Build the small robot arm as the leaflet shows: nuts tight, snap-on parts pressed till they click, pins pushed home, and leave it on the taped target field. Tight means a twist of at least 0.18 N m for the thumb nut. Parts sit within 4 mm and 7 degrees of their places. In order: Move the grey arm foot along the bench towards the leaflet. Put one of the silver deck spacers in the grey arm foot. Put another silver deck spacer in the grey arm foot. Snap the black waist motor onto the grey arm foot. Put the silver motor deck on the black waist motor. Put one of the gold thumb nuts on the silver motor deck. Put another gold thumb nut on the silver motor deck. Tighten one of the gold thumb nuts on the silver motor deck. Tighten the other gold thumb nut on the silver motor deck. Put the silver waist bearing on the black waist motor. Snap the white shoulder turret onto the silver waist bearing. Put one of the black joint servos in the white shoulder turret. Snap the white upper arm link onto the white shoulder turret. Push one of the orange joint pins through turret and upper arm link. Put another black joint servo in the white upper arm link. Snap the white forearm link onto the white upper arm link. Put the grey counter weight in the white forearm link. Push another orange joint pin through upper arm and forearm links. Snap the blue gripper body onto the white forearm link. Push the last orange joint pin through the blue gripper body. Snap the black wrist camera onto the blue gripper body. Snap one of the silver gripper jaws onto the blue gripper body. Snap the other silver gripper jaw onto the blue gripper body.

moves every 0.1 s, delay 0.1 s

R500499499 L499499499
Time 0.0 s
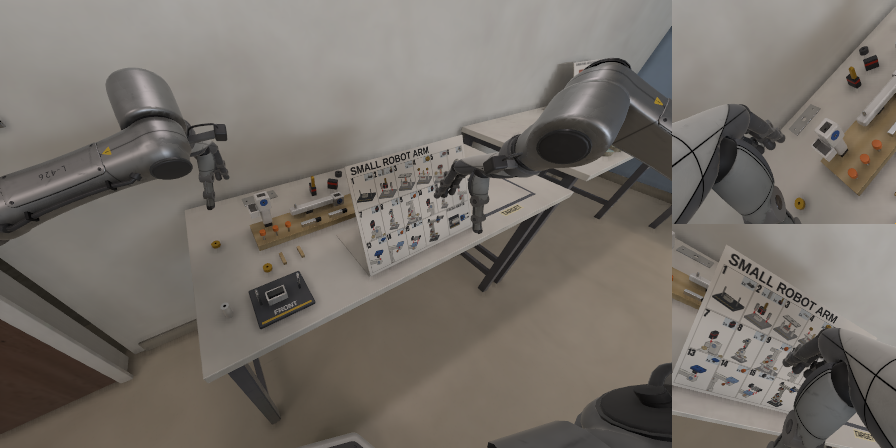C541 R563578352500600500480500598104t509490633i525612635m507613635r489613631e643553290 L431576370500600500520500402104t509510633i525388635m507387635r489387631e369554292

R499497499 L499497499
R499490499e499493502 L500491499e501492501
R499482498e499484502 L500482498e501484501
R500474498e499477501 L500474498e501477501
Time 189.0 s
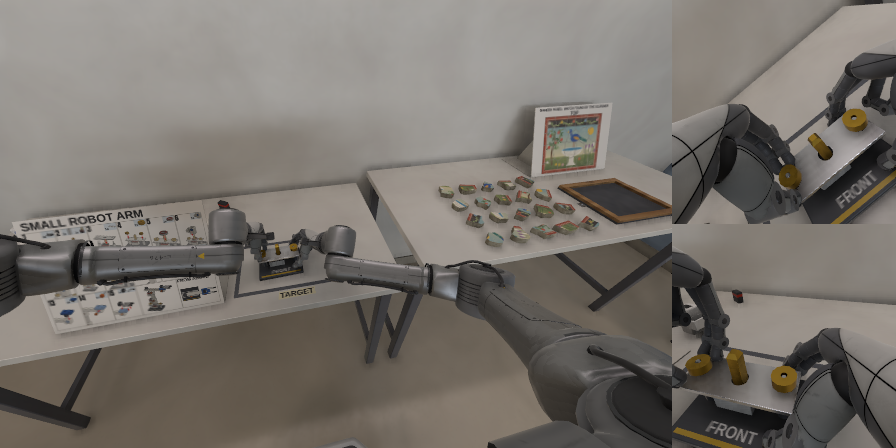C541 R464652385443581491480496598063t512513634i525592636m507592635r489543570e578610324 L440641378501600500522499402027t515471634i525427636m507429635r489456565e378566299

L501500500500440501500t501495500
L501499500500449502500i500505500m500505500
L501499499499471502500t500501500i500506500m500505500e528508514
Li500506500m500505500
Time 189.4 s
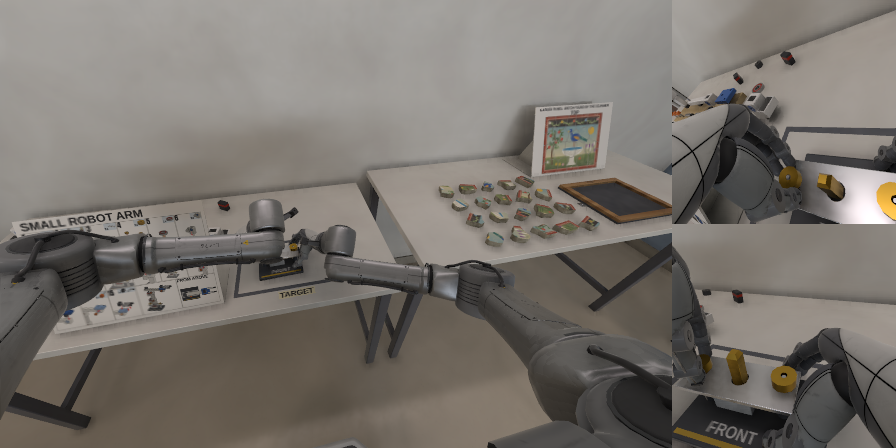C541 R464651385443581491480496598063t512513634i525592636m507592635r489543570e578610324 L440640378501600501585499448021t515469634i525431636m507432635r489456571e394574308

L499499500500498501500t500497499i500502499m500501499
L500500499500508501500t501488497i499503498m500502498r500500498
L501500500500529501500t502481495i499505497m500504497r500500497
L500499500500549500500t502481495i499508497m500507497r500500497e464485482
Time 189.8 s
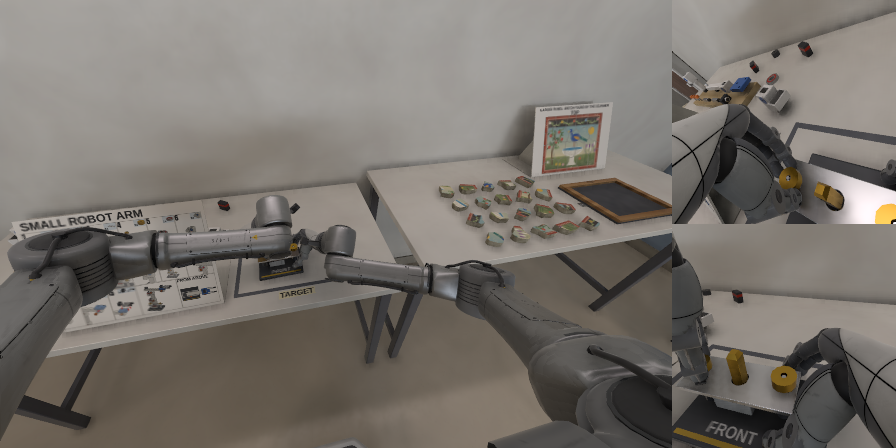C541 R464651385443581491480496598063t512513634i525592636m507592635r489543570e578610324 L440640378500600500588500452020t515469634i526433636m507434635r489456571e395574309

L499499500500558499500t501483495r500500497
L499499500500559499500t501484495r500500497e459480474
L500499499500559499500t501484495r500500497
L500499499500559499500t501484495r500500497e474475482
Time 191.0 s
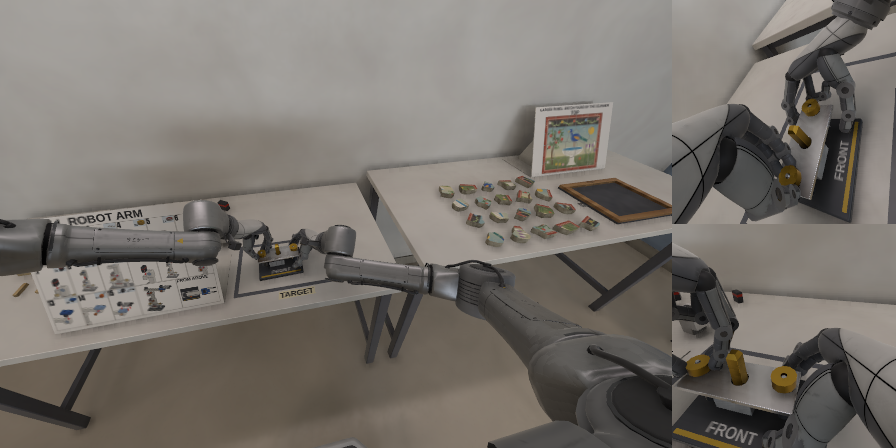C541 R464651384443581491480496598063t512513634i525592636m507592635r489543570e578610324 L440640378499600501446500416017t516466634i526431635m507433635r489453560e374552297

Lt500499500i500501500m500501500r501501500
Lt500501500i500499500m500499500
L501499499500499500500
L501500499499490500500t500501500i500499500m500499500e500507499
L501500499499470500500
L500500499500452500500t500503500i500497500m500497500e504536500
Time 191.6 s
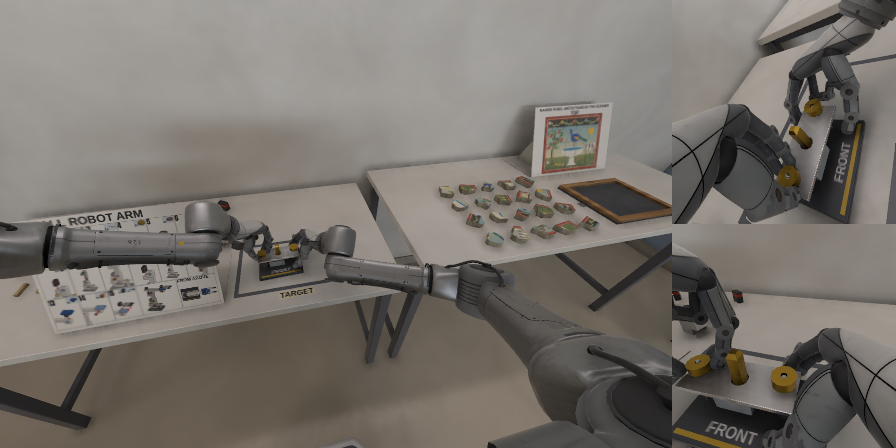C541 R464652385443581491480496598063t512513634i525592636m507592635r489543570e578611324 L440641378499600500455499411022t515468634i526429636m507430636r490454560e373554297

L500500500501443500500m500498499
L501500501501440500500m500498499e527527519
L501500501501440500500r500501503
L501499500500440501500t500497501i500504500m500503501r500502511e543519528
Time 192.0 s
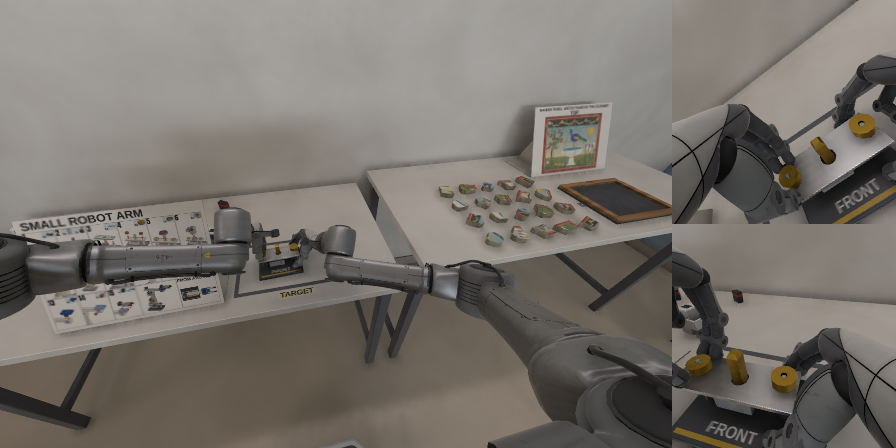C541 R464651385443581491480496598063t512513634i525592636m507592635r489543570e578610324 L440640378501600500532499405027t515471634i526427636m507428635r490454560e378566299

L500500499499440502500t501496501i500506500
L501499499499449502500t501495500i500506500m500505500
L501500499500471502500t500499500i500506500m500506500
Lt500500499i500501500m500506500
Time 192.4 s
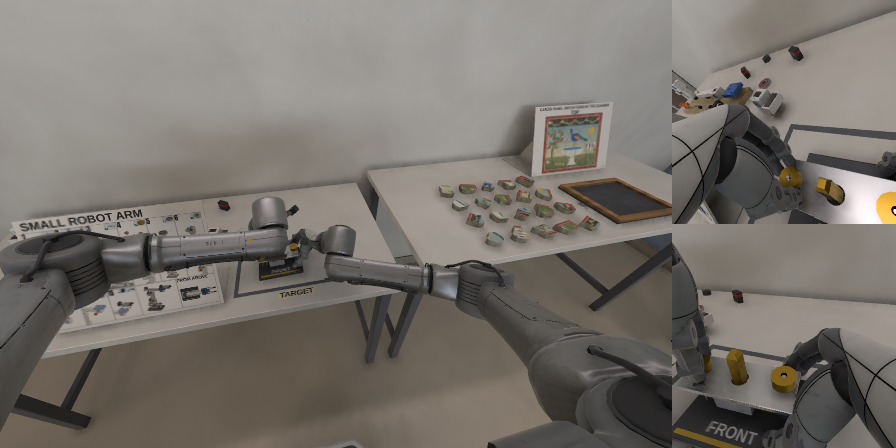C541 R464651385443581491480496598063t512513634i525592636m507592635r489543570e577610324 L440640378501600500588499453021t515469635i526432636m507432635r490456571e393574308

Lt501495499i499503499m500501499
L500500499499508501500t502487497i499504498m500501498r500500499e497494500
L500500500499530500500t502481495i499508498m499504497r500500497
L499500500500549500500t502482494i499509497m499506497e463483482
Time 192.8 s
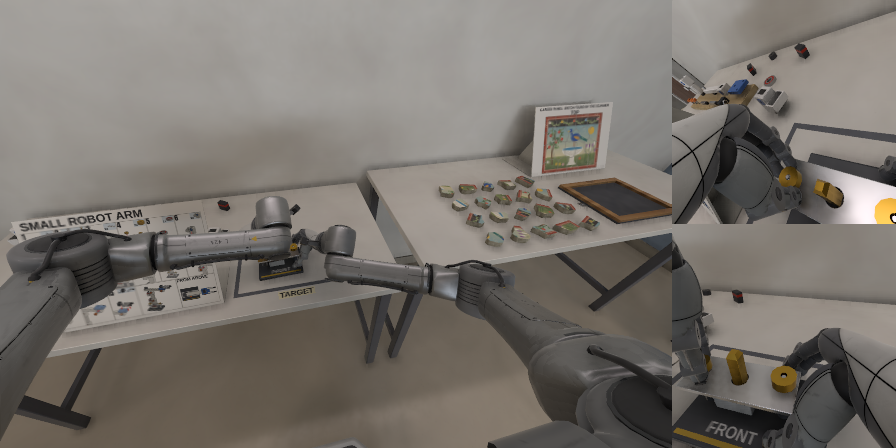C541 R464651385443581491480496598063t512513634i525592636m507592635r489543570e578610324 L441640378500600500585500448018t516467635i526432636m507433635r490456570e396574309

L499499499501557500500t502481494i498509497m500507497r500500497
L499499499500559499500t502482494i498509497r500500497e459481474
L499499500500560499500t501482495r500500497
L499499499500560499500t501483495r500500497e473475481
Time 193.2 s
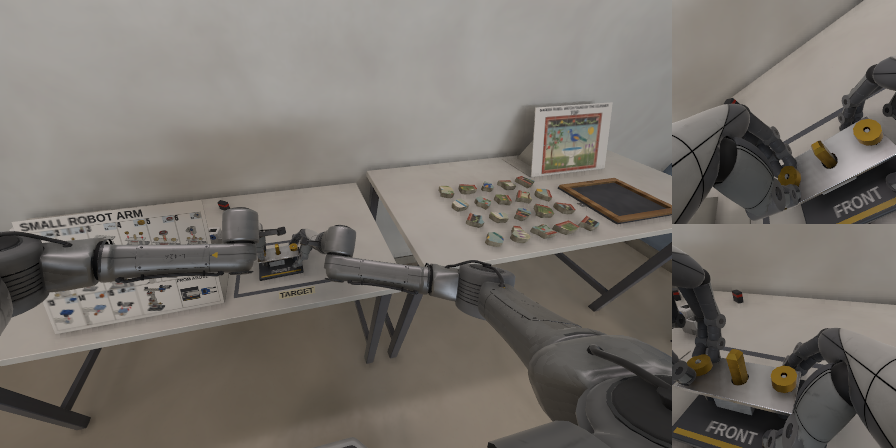C541 R464651385443581491480496598063t512513634i525592636m507592635r489543570e578610324 L441640378499600499522500402017t516466634i526433636m507434635r490456566e381567301

L500500499500560499500t501483495r500499497
L500499499500550498500t501490497i499506498m500505498r500500499
L500499500500528498500t500499500i500501500m500501500r500500501
Lt500501500i499500500m500501500r500501502
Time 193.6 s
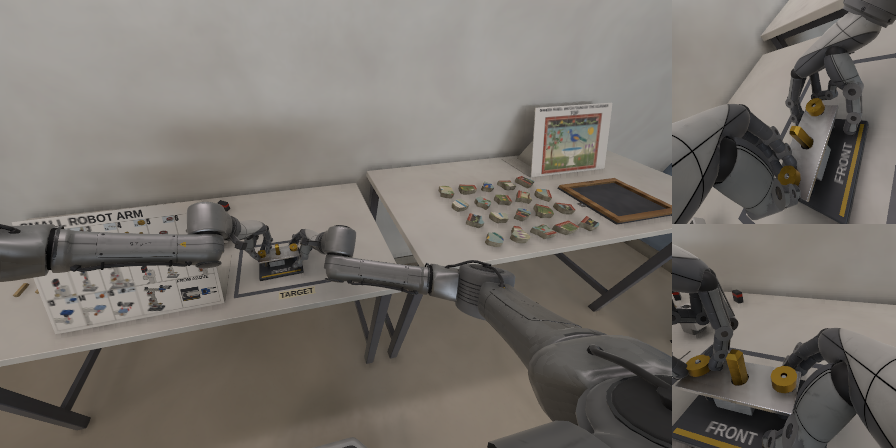C541 R464652385443581491480496598063t512513634i525592636m507592635r489543570e578610324 L441641378499600500450500414017t516466634i526432636m507433635r490456564e374555297

L500499499t500501500i500499500m500499500
L500500499500491500500t500501500r500500501
L500500499500471500500i500499500m500499500e498526496
L500500499500452500500t499504500i500496500m500496500
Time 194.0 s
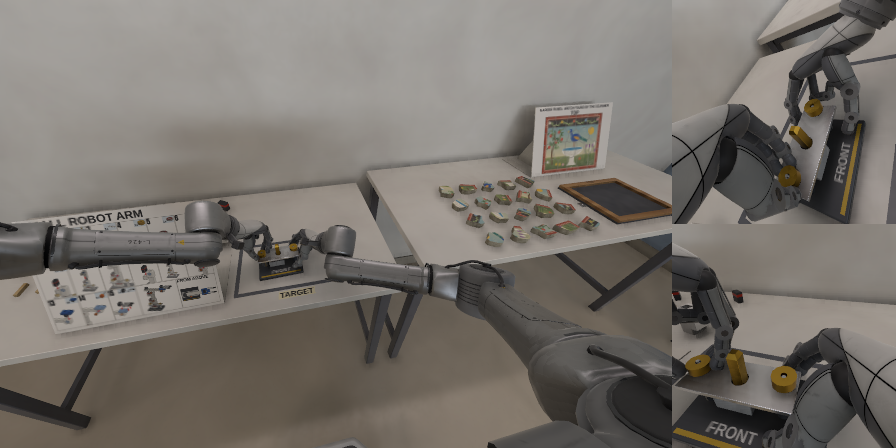C541 R464651385443581491480496598063t512513634i525592636m507592635r489543570e578610324 L440640378499600500455499411021t515468634i526430636m507431635r490456566e373554296

L500499500501443500500m500496499e515534509
L501500500501440500500i500497499
L501500501501440501500m500499500r500500502e536521525
L502500500500441501500t501495500i499505500m500502501r500501506
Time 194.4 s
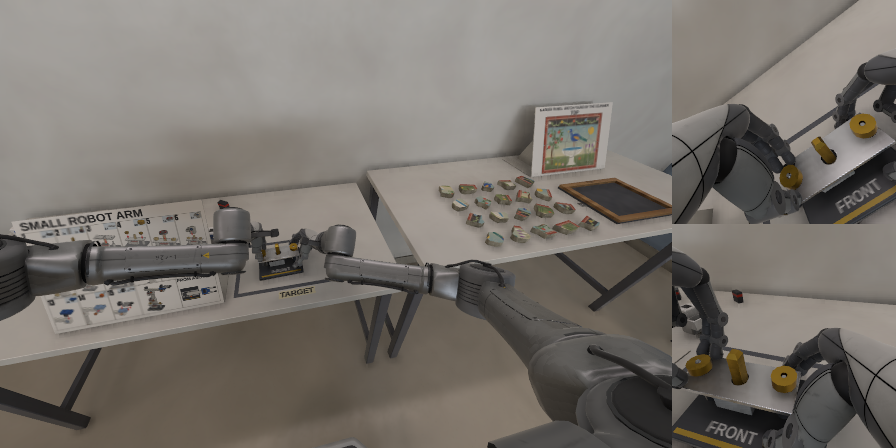C541 R464651385443581491480496598063t512513634i525592636m507592635r489543570e578610324 L440640378501600500532499405029t515472634i526426635m507427634r490456566e378567299

L501498500500441502500t501494500i499504500m500503501
L501500499499449502500t501494500i500505500m500505500e544518522
L501499499500471502500t500499500i500505500m500505500
L501499500m500505500
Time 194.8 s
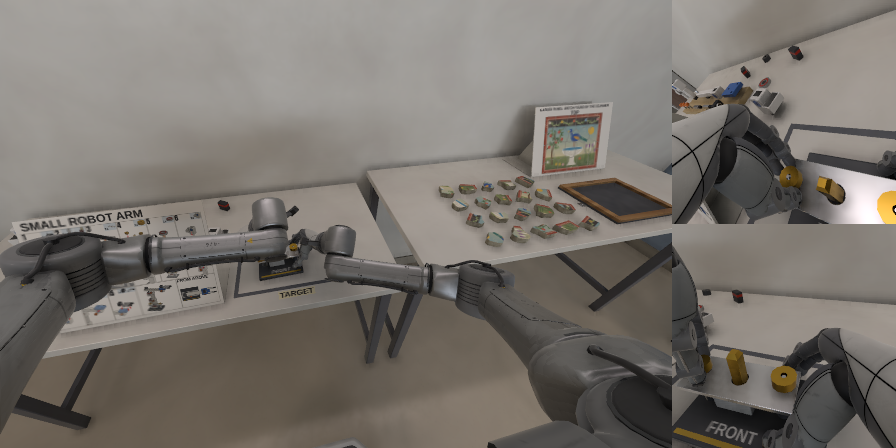C541 R464651385443581491480496598063t512513634i525592636m507592635r489543570e578610324 L440640378501600500588499452022t515469635i526431635m507431635r490457572e394575308

Lt500500499i499500500m500505500
L500500500499508501500t501497499i500502499m500501499
L500500500500529500500t501490498i500505499m500502499r500499499e479490491
L500499500500549500500t502485497i499508498m500505498r500500497
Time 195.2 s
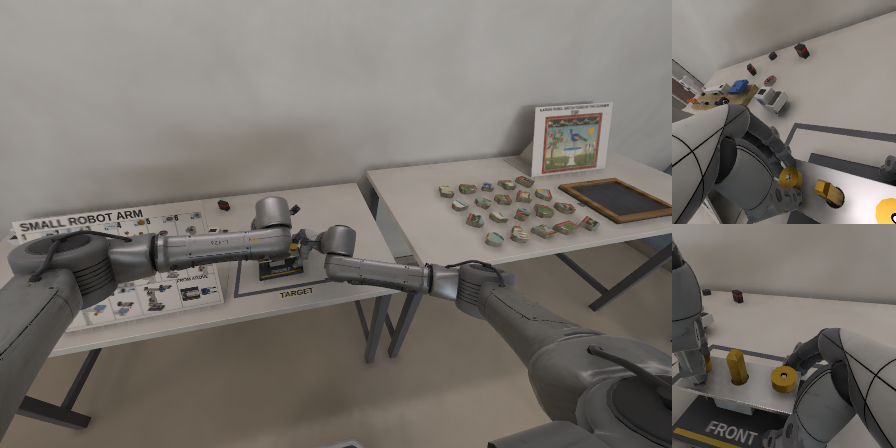C541 R464651385443581491480496598063t512513634i525592636m507592635r489543570e578610324 L440640378500600500585500448020t515469634i526432636m507434635r490457572e396575309

L499499499500558500500t501485496i499508498m500507497e457481476
L499500499500559499500t501484495i498509497r500500497
L499499499500560499500t501483495i498510497m499508496r500500497e464480475
L499499499500560499500t501482495r500500497
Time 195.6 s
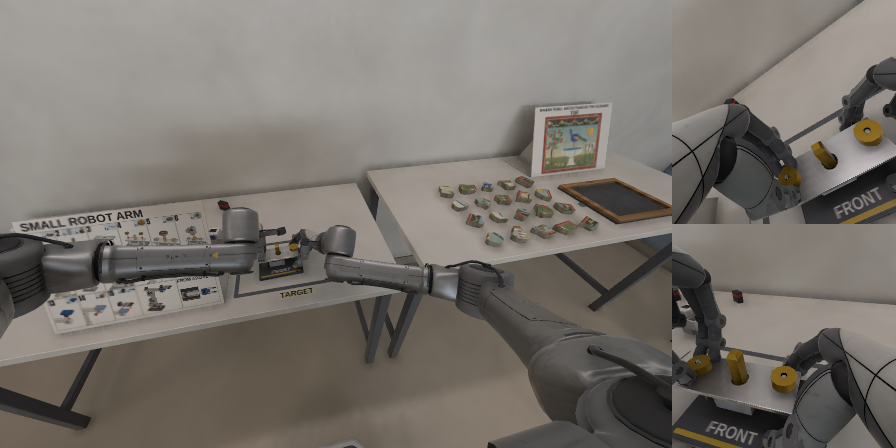C541 R464652385443581491480496598063t512513634i525592636m507592635r489543570e578610324 L441641379499600500522500402017t516467634i526433636m507434635r490457568e381568301

L500500498499559499500t501483495r500500497e485465492
L500499499500550498500t501490497i499506498m500505498r500500499
L499499500501528498500t500499500i500501500m501501500r500500501
Lt500501500i500499500m501500500r500500502
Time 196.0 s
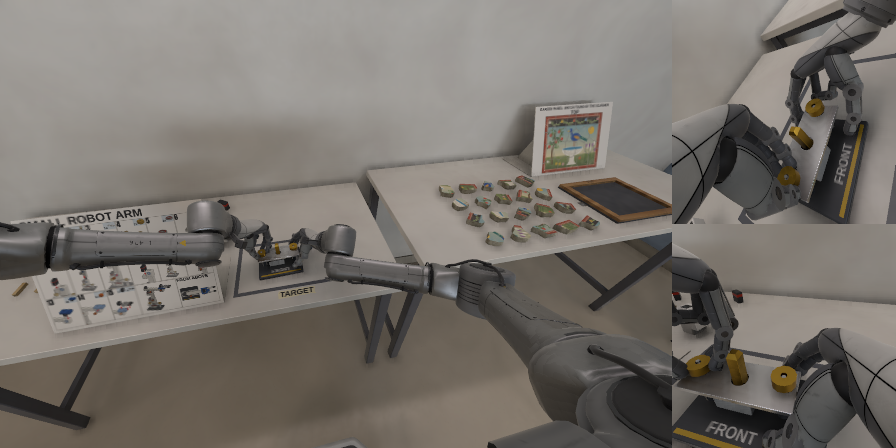C541 R464651385443581491480496598063t512513634i525592636m507592635r489543570e578610324 L441640378499600500449500414017t516467634i526433636m506434635r490457565e374554297

Lt500501500m500499500
L500500499499491500500t500501500i500500499
L500500499499470500500t500501500i500500499m500499500
L500500499500452500500t499504500i500497500m500496500e505536500
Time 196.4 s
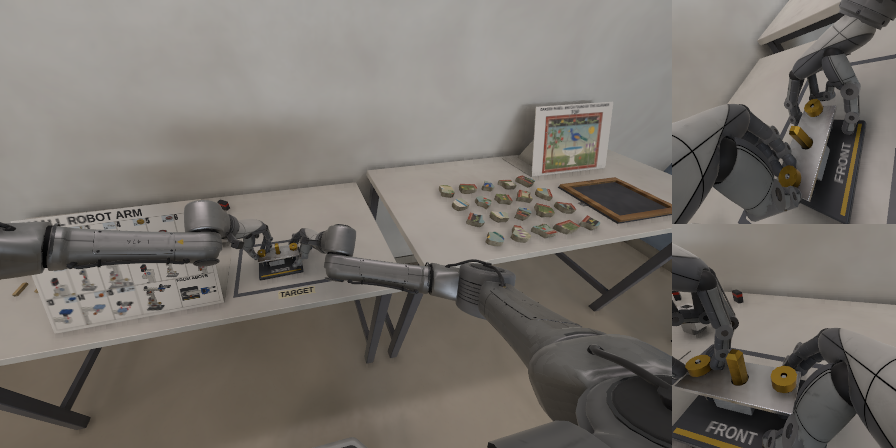C541 R464651385443581491480496598063t512513634i525592636m507592635r489543570e578610324 L440640378499600500455500411021t515468634i526430636m506432636r490457567e373554296

L500500500501443500500i499495500m500494499r500500502
L501499500501441500500i499495500r500500503e527526519
L502500500500440501500i500498500m500498500r500500503
L502500500500441501500t501495500i500505500m500504501r500500503e543519528
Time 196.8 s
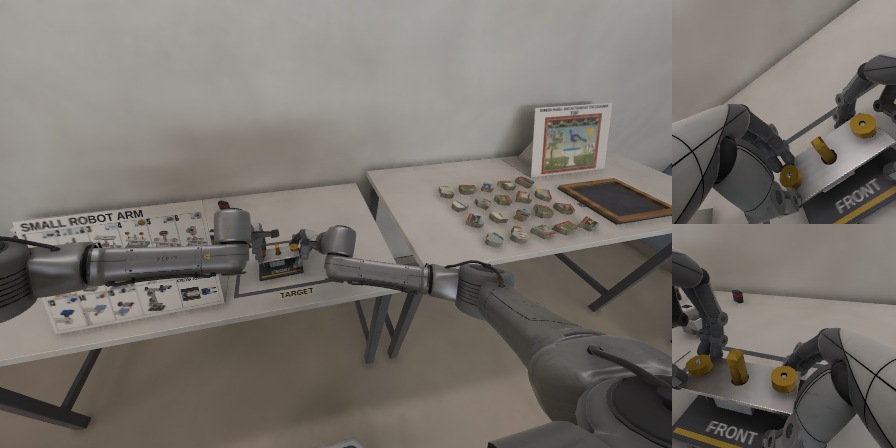C541 R464651385443581491480496598063t512513634i525592636m507592635r489543570e578610324 L440640378501600500532499405030t515472634i525425636m507426635r490457569e378567299

L501500500500441502500t501493500m500504500
L501499499500450502500i500506500m500505500
L502499499499472502500t500499500i500506500m500506500
L500499500499490502500t500500499i500506500
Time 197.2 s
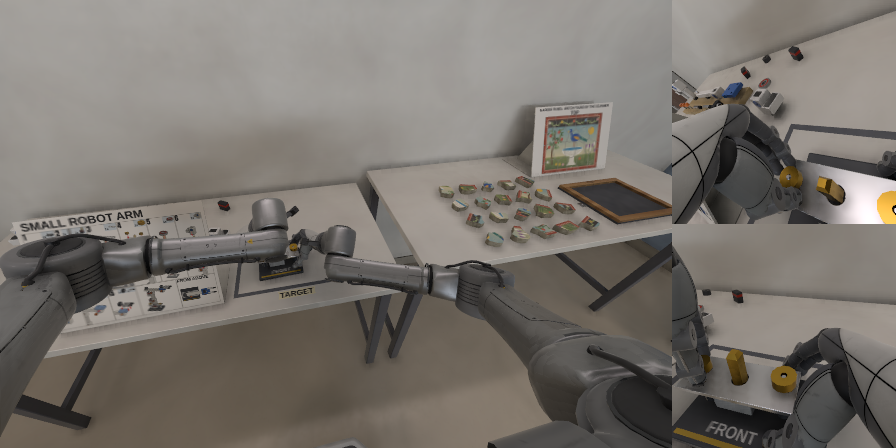C541 R464652385443581491480496598063t512513634i525592636m507592635r489543570e577610324 L440640378501600501588499452022t515469635i526431636m507431635r490457572e393576308

L499500500500498501500i500501499m500505499
L500500500500508500500m500506499e496494500
L501500500500530500500
L500499500500549500500t501494499i499506499m500502499r500500499
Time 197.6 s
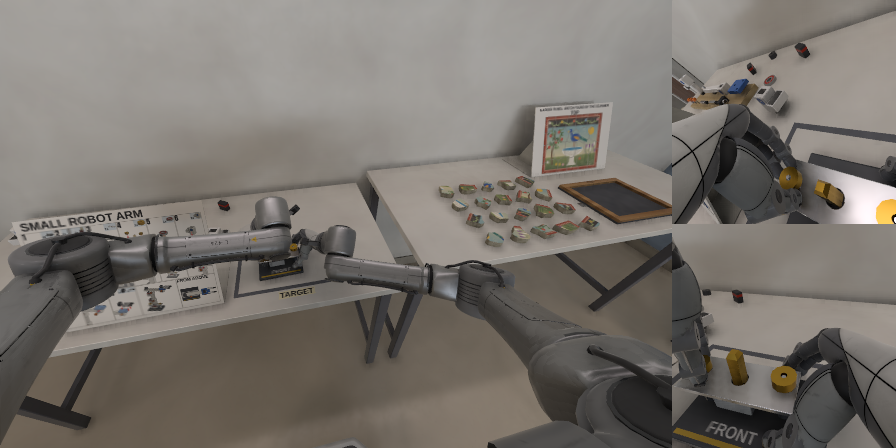C541 R464651385443581491480496598063t512513634i525592636m507592635r489543570e578610324 L440640378500600500585500448020t515471634i526432635m507436636r490457572e395576309

L500499499500558500500t501488498i499508499m500504498r500500497e458480477
L501500499500559499500t501484496i499510498m500506497
L501499499500559499500t501483495i498510497m500507496r500500497
L501500499500559499500t501484495i498511496r500500497e474476482
